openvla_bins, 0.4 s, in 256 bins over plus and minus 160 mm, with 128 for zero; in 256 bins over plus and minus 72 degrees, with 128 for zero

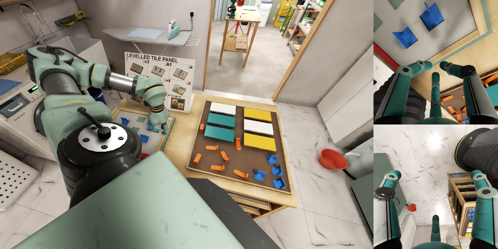R 555 417 137, 0 64 76, -65 -58 49, 142, tips 0 -82 147, 71 41 147, -71 41 147. L -123 26 705, -3 62 78, 30 -74 60, 19, tips 0 18 147, 15 -9 146, -15 -9 147. Base. Head 50 50. Camera 642, 0 -64 -77

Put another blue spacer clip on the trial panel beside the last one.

128 128 128 128 128 128 255 128 128 128 128 128 128 128 128 128 208 156 104 127 129 128 34 128 128 128 128 128 128 128 128 128 128 128 128 128 128
